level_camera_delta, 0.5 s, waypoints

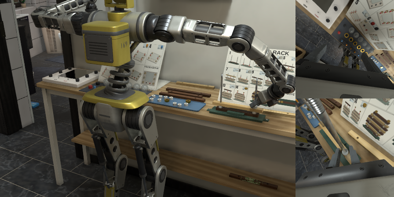R 467 599 1429, -37 67 65, 87 0 50, 28. L -318 356 1921, 0 100 0, 100 0 -2, 110. Base. Camera 670, -1 36 93, 100 4 0

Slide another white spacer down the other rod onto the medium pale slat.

R494360507500500500499 L500500500 B500500500
